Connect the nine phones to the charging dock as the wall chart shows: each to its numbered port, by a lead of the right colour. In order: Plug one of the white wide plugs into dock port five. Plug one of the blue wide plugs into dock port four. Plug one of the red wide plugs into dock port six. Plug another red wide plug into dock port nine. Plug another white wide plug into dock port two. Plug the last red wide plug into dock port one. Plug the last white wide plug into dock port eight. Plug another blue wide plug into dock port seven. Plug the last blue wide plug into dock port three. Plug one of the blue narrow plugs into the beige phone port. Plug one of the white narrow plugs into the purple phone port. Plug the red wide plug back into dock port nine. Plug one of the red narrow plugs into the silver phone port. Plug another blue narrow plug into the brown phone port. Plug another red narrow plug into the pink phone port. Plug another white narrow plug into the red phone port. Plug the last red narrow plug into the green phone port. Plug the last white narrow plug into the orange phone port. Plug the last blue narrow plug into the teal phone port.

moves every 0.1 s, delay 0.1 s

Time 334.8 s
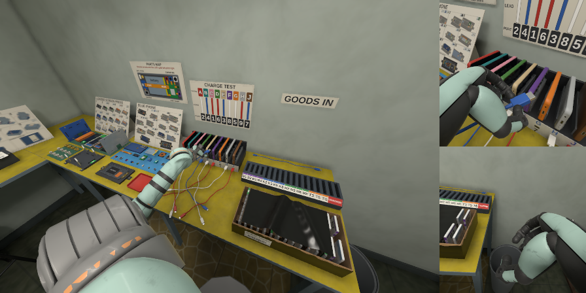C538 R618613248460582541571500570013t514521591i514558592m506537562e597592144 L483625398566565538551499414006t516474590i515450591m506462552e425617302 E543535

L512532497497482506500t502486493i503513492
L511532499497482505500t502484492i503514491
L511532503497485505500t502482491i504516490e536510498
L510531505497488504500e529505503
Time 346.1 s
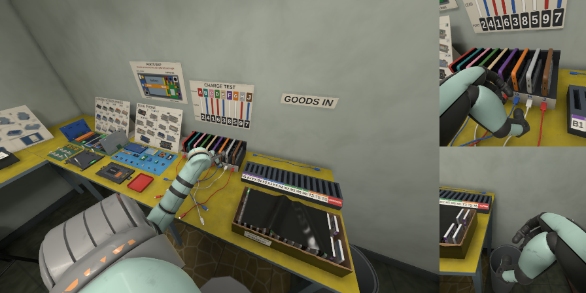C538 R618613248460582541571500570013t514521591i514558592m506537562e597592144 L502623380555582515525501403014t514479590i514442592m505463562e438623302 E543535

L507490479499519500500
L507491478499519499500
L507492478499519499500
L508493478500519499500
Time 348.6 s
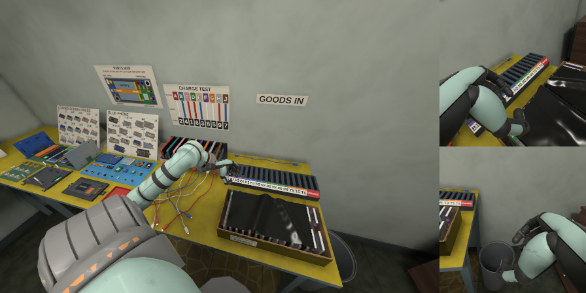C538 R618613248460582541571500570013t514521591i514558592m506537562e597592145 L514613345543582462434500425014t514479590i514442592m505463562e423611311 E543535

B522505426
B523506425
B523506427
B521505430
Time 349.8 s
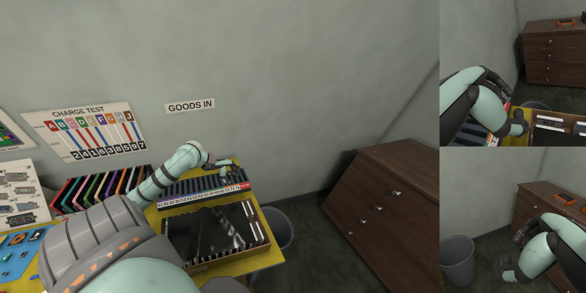C538 R618613248460582541571500570013t514521591i514558592m506537562e597592144 L514613344543582462434500425014t514479590i514442592m505463562e422611310 E543535

hold
hold
L497502512500496500500t500503500i500497499
L493504525500491500500t499509500i499492499
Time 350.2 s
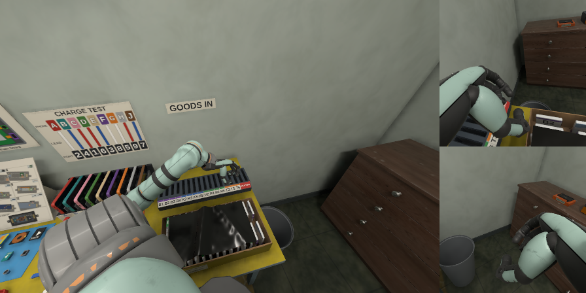C538 R618613248460582541571500570013t514521591i514558592m506537562e597592144 L514613345543582463434500425014t514479590i514442592m505463562e423611311 E543535

L491507536500487500500t499513502i499487502
L489509544500485500500t499516508i499486508e510506501
L488509548500483500500e513507503
L488510549501482500500i500493505
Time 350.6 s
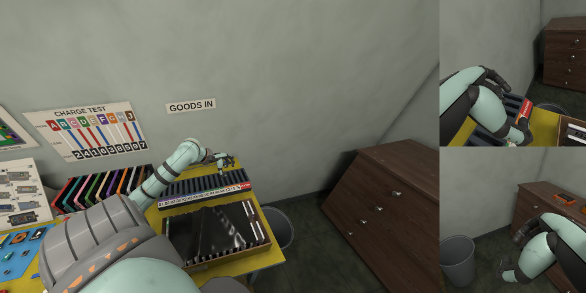C538 R618613248460582541571500570013t514521591i514558592m506537562e597592144 L510617363550582471450499413035t513493595i513428597m505463562e425612311 E543535

L489511550501482500500
L489510550501482500500
L488510549501482500500
L488512548501482500500
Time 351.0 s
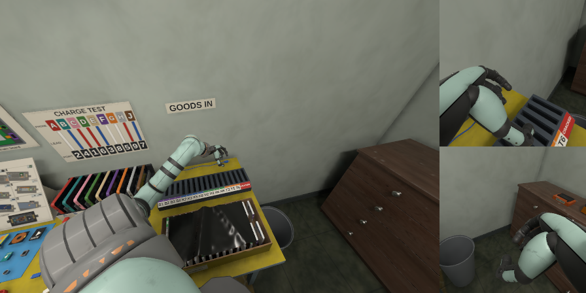C538 R618613248460582541571500570013t514521591i514558592m506537562e597592144 L506622385556582485475499403042t513498598i513423600m505463562e431613314 E543535

L490517547501482501500
L492524543501482501500
L494533536501481500500
L497539529501482500500
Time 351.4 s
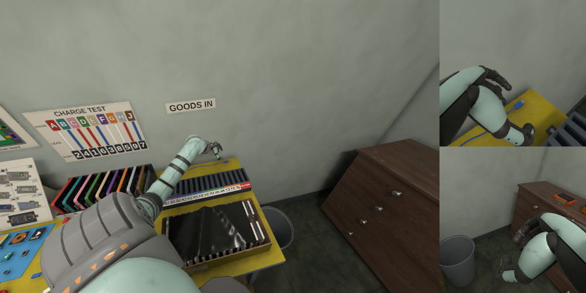C538 R618613248460582541571500570013t514521591i514558592m506537562e597592144 L502632405558582500501499400042t513498598i513423600m505463562e440614319 E543535

L499540520501483500500
L500538513501485501500
L501532508501491501500
L501524506
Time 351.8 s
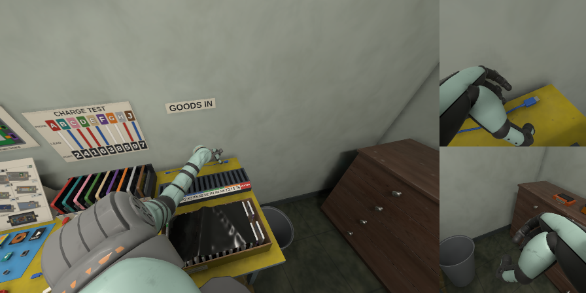C538 R618613248460582541571500570013t514521591i514558592m506537562e597592144 L501649414556582513523499403042t513498598i513423600m505463562e450617318 E543535

L500513503
hold
hold
hold
L506504505
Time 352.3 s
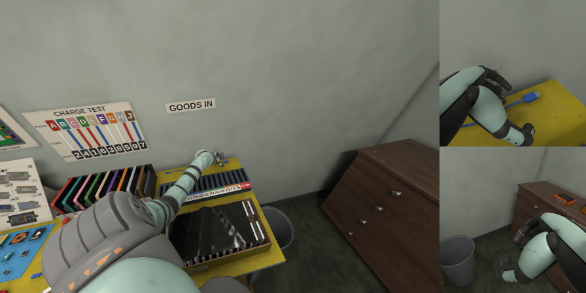C538 R618613248460582541571500570013t514521591i514558592m506537562e597592144 L502655415556582514524500403042t513498598i513423600m505463562e453618319 E543535

L513509510500502500500
L514513510
L511516508500502500500
L505514504
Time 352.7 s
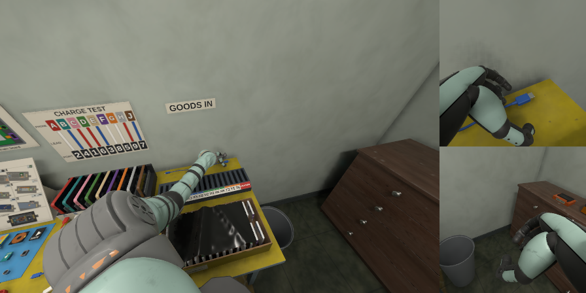C538 R618613248460582541571500570013t514521591i514558592m506537562e597592144 L506659419556582513522500403042t513498598i513423600m505463562e458615323 E543535

L501510501
L500504498
L500500496
L500498494
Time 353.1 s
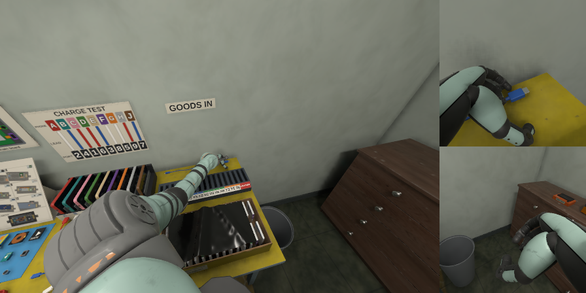C538 R618613248460582541571500570013t514521591i514558592m506537562e597592144 L508664420556582512521500402042t513498598i513423600m505463562e460614324 E543535

L501498493
L501499492
L501499492
L501498493
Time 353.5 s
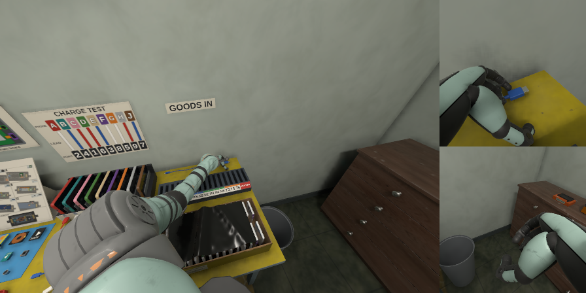C538 R618613248460582541571500570013t514521591i514558592m506537562e597592144 L508664417556582512521500402042t513498598i513423600m505463562e459616322 E543535

L500498494
L499494497
L500490500
L500492500
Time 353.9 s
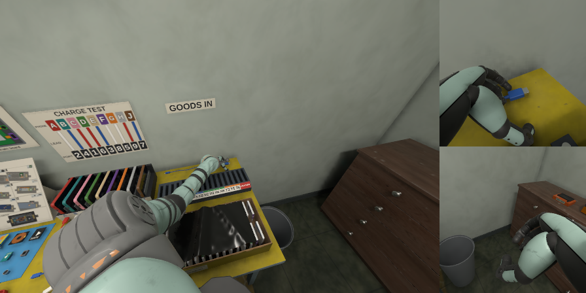C538 R618613248460582541571500570013t514521591i514558592m506537562e597592144 L508663415556582512521500402042t513498598i513423600m505463562e459617320 E543535

L499496500
hold
hold
L493493502t500498498i500503497
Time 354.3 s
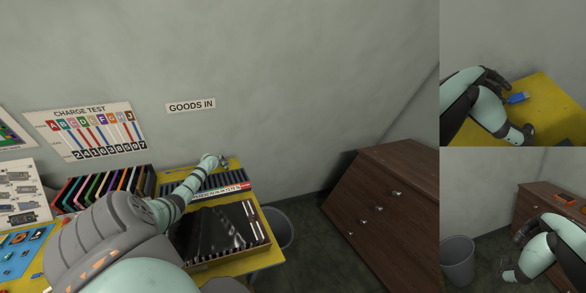C538 R618613248460582541571500570013t514521591i514558592m506537562e597592144 L508662415556582512521500402042t513498598i513423600m505463562e458617320 E543535

L486488505t500492492i500509492
L482492506t500488492i500512492
L483497505t501489494i501511495
L489499503501500500500t501490498i501509499
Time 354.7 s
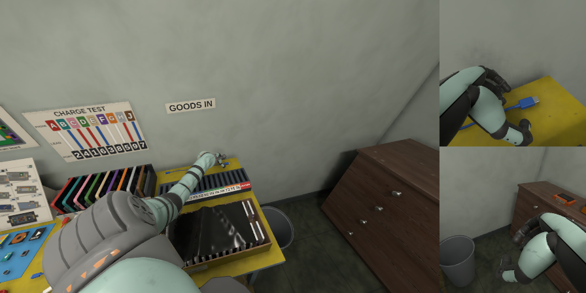C538 R618613248460582541571500570013t514521591i514558592m506537562e597592144 L504659417556582512521500402031t513491593i513432593m505463562e455616321 E543535

Lt501496500i501505500
Lt500498500i500505500
Li500503500
hold
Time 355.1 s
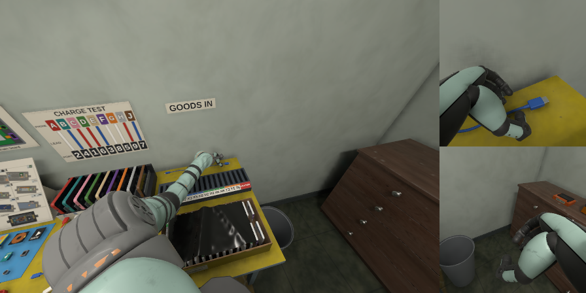C538 R618613248460582541571500570013t514521591i514558592m506537562e597592144 L501659418556582513521501402019t514483591i514440592m505463562e454616321 E543535

Lt500497500
L503501501500503499500t500498499i500503499
L510506504500506499500t500493498i501507497m500500498
L513511506499507500500t500499499i500501499m500501500
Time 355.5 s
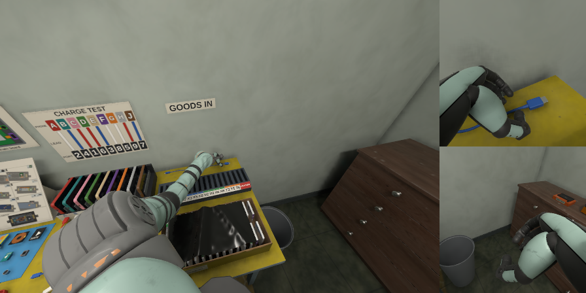C538 R618613248460582541571500570013t514521591i514558592m506537562e597592144 L502659418557582512519500402016t514481591i514443592m505463562e454615322 E543535

L512513505499507500500t501499501i500498501
L509512503500505500500m500500501
L504509501
L501504500
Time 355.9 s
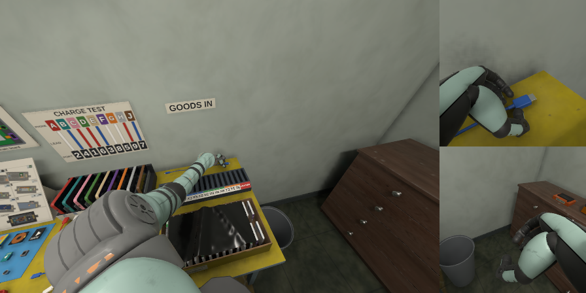C538 R618613248460582541571500570013t514521591i514558592m506537562e597592144 L507665420558582505510500400013t514479591i514443592m505464562e459611328 E543535

hold
Lt499500500
Li499499500
Li499500500
Lt500495500i500505500
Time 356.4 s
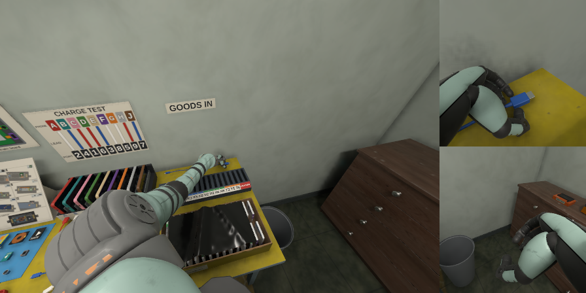C538 R618613248460582541571500570013t514521591i514558592m506537562e597592144 L508667421558582506510500400013t514479591i514443591m505463562e461610329 E543535

hold
hold
Li501505500
Li501505500
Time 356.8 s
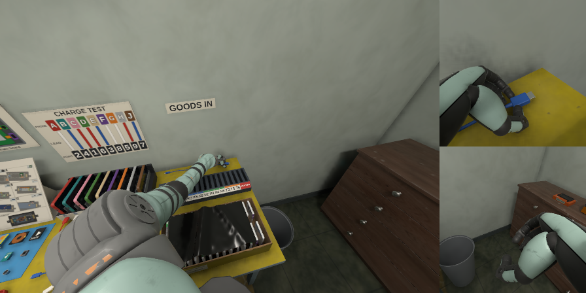C538 R618613248460582541571500570013t514521591i514558592m506537562e597592144 L508667421558582505510500400007t515475591i515447592m505463562e461610329 E543535

Lt499502500i500501500
Lt500495497i501506497m500500499
Lt501488493i502512492m500500497
L499499499t502483491i503515490
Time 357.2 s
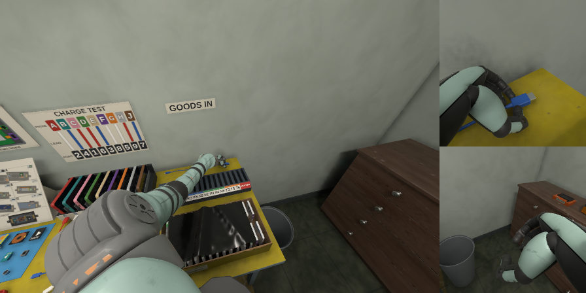C538 R618613248460582541571500570013t514521591i514558592m506537562e597592144 L508667421557582505510500400005t515474590i515450591m505463562e461610329 E543535

Lt501489494i502511493m500500497
L499497499t500493497i501507496m500500497
L499493499t500494497i501506497
L498488500m500500497
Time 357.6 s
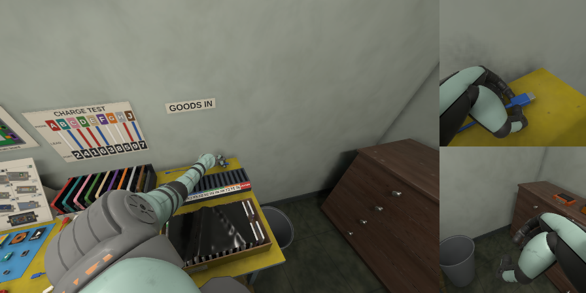C538 R618613248460582541571500570013t514521591i514558592m506537562e597592144 L508666420557582505510500400005t515474590i515450591m505463558e460610328 E543535

L496484499
L494481499t501492497i502508496m500500498
L492481499m500500498
L493485499
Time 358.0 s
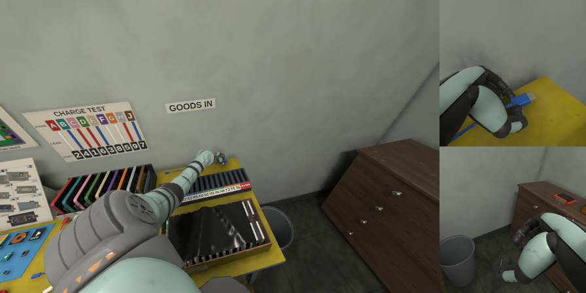C538 R618613248460582541571500570013t514521591i514558592m506537562e597592144 L506660420557582506510500401005t515474590i516450591m505463555e457611327 E543535

hold
Lm500499498
hold
hold
L499494499500499499500
